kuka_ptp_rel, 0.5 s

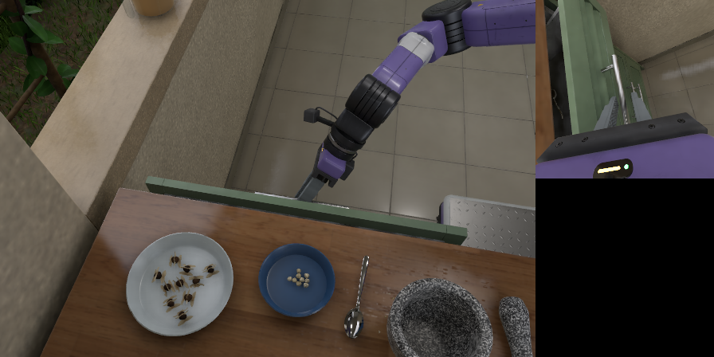R joints 40 58 -89 113 -135 71 76, 840 227 34, 41 39 -82, 0 -90 -43, 30. Torso joints 338. Camera 772 693 837, 15 -53 -84, -98 -21 -5

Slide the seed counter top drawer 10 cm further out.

PTP_REL {A1 -0.25, A2 0.03, A3 0.09, A4 -0.21, A5 0.07, A6 0.03, A7 0.00}
GRIP(0.0)
